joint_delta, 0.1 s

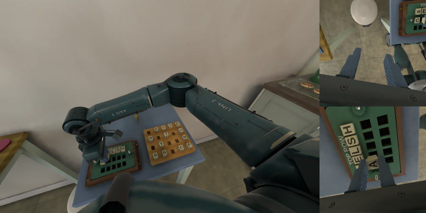R joints 89 -8 -100 84 -90 81 2, 361 129 72, -1 -1 -100, -100 -1 1, 21. L joints 115 76 -87 119 -71 110 -152, 341 336 283, 0 1 -100, -32 -95 -1, 44. Torso joints 386. Base. Camera 110 -24 502, 72 -22 -65, -29 -96 0

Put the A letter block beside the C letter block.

R494499494499494493501494 B500500500
